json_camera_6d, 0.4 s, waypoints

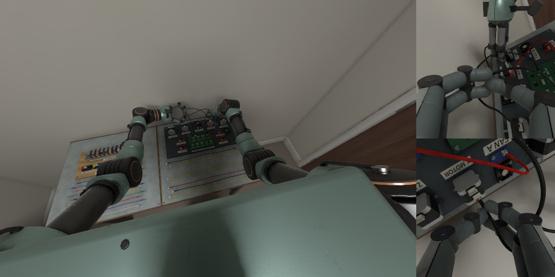R 19 -144 891, -38 5 92, -90 -24 -36, 0, tips 0 -5 147, 12 7 148, -12 3 147. L -124 -151 780, 83 -21 52, 17 98 13, 0, tips 0 8 129, 12 -1 130, -12 0 130. Base. Camera 812, 0 -51 -86
{"right": {"position": [0.019, -0.144, 0.891], "rotation": [-0.207, 0.969, -0.138, -0.901, -0.244, -0.358], "gripper": 0.000, "thumb": [0.000, -0.005, 0.147], "index": [0.012, 0.007, 0.148], "middle": [-0.012, 0.003, 0.147]}, "left": {"position": [-0.124, -0.151, 0.780], "rotation": [0.531, 0.020, -0.847, 0.165, 0.978, 0.126], "gripper": 0.000, "thumb": [0.000, 0.008, 0.129], "index": [0.012, -0.001, 0.130], "middle": [-0.012, 0.000, 0.130]}, "base": [0.000, 0.000, 0.000]}

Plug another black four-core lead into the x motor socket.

{"right": {"position": [0.019, -0.144, 0.891], "rotation": [-0.207, 0.968, -0.138, -0.901, -0.244, -0.359], "gripper": 0.000, "thumb": [0.000, 0.002, 0.144], "index": [0.012, 0.001, 0.146], "middle": [-0.012, -0.002, 0.145]}, "left": {"position": [-0.123, -0.151, 0.780], "rotation": [0.530, 0.019, -0.847, 0.165, 0.978, 0.126], "gripper": 0.000, "thumb": [0.000, -0.006, 0.119], "index": [0.012, 0.012, 0.121], "middle": [-0.012, 0.012, 0.122]}, "base": [0.000, 0.000, 0.000]}
